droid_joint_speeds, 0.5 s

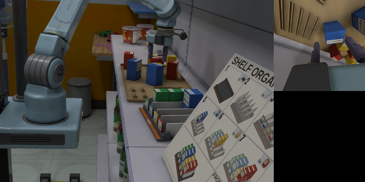R joints -63 34 -73 107 13 79 95, 495 94 123, 0 -1 -100, -64 77 -1, 62. Torso joints 541. Base. Camera 251 -1193 413, 11 94 -31, 99 -10 6

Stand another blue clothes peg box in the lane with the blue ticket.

[-0.08, 0.02, -0.04, 0.00, 0.02, 0.02, 0.12, 0.14, 0.000, 0.000, 0.000, 0.000]
